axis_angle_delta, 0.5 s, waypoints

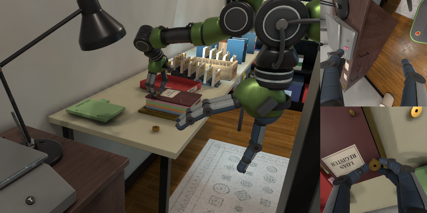R 390 -410 894, 0 1 -100, 62 78 0, 17, tips 0 -17 144, 12 20 147, -12 15 145. L 232 220 1026, 59 -1 -81, -81 0 -59, 126, tips 0 75 145, 12 -74 147, -12 -74 147. Base. Camera 306 674 1286, 6 -92 -39, -100 -8 3

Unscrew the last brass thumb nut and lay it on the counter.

right position: 0.0 -0.1 0.6; rotation: -0.01 0.00 1.00 15.3; gripper: 0.2; thumb: 0.0 0.8 -0.3; index: 0.0 -1.1 -0.3; middle: 0.0 -0.5 -0.2
left position: 0.0 0.0 0.0; rotation: 0.89 -0.20 -0.40 0.1
base: 0.0 0.0 0.0
